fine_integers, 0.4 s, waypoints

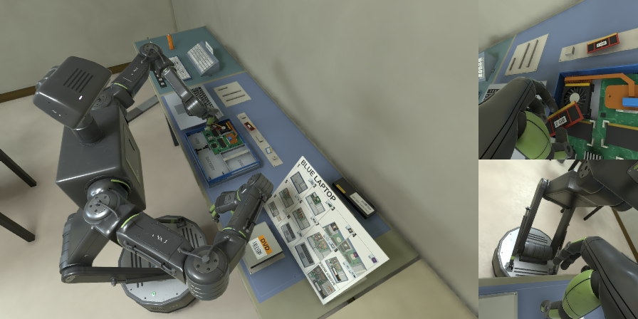R 352 -222 897, 0 0 -100, -91 41 0, 56, tips 15 11 124, 24 82 126, 6 83 125, -10 40 66, -22 39 60. L 434 291 858, -2 0 -100, -70 -71 2, 15, tips 17 -26 107, 18 -66 108, 7 -45 65, -10 -42 57, -22 -41 52. Base. Camera 275 -644 1737, 18 61 -77, 95 -31 -2
35204,-22224,89666,17042,-26347,-21,5625,1494,1122,12441,2378,8224,12571,639,8269,12514,-1018,4015,6567,-2176,3900,5969,43400,29125,85818,28981,-11938,-375,1463,1726,-2604,10664,1763,-6645,10797,656,-4487,6474,-1038,-4200,5739,-2156,-4084,5201,0,0,0

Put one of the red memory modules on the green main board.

35227,-22212,89627,17043,-26347,-5,5647,1486,1087,12442,2356,8291,12578,643,8268,12560,-1026,3976,6484,-2152,3893,5975,42832,28622,85518,26859,-16115,-385,0,1693,-2809,10516,1836,-6151,10614,658,-4496,6475,-1057,-4222,5714,-2118,-4083,5195,3,3,0
